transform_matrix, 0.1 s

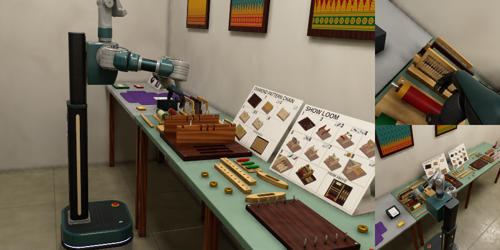R 473 55 878, 0 0 -100, 100 1 0, 52, tips 15 13 125, 24 80 125, 7 80 125, -10 40 66, -21 39 60. Base. Camera -195 -2113 1348, 32 92 -25, 95 -32 5
matrix: -0.014 1.000 -0.004 0.473 1.000 0.014 0.001 0.055 0.001 -0.004 -1.000 0.878; gripper: 0.052; thumb: 0.015 0.013 0.125; index: 0.024 0.080 0.125; middle: 0.007 0.080 0.125; ring: -0.010 0.040 0.066; little: -0.021 0.039 0.060
base: 0.000 0.000 0.000

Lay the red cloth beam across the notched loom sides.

matrix: -0.013 1.000 0.001 0.473 1.000 0.013 0.001 0.055 0.001 0.001 -1.000 0.860; gripper: 0.051; index: 0.024 0.079 0.125; middle: 0.006 0.079 0.125; ring: -0.010 0.041 0.066
